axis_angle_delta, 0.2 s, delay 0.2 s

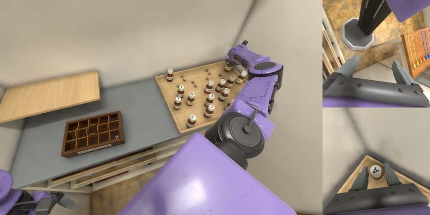R 317 -942 84, 20 -68 -71, -96 -28 0, 46. L 239 200 165, -50 1 -86, -54 77 32, 94. Base. Head -44 55. Camera 102 -50 640, 41 -40 -82, -69 -72 0

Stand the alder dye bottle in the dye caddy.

right position: 0.0 -0.1 0.1; gripper: 1.9
left position: 0.0 0.0 0.0
base: 0.0 0.0 0.0
